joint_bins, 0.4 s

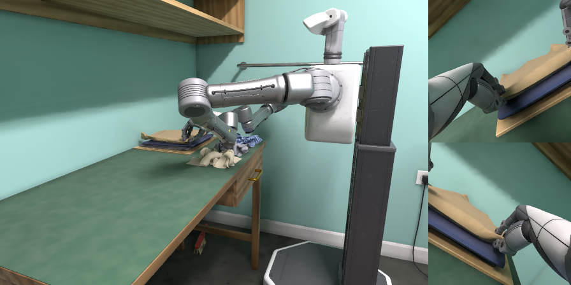R joints 53 54 -79 121 -16 -73 99, 666 -140 863, 61 4 -79, 79 5 62, 3, tips 17 38 134, 26 57 137, 1 58 136, -12 53 132. L joints 79 46 -108 122 -7 -89 122, 651 77 865, 62 -1 -79, -79 0 -62, 3, tips 17 -38 134, 26 -58 137, 10 -57 137, -11 -55 132. Torso joints 608. Base. Camera 10 1204 1171, 40 -88 -25, -91 -41 -1

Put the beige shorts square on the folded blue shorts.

130 128 129 127 131 129 127 121 124 91 136 128 156 131 129 151 130 129 146 128 129 129 130 126 130 131 127 120 124 165 136 130 98 131 128 106 130 128 113 126 128 128 128 128
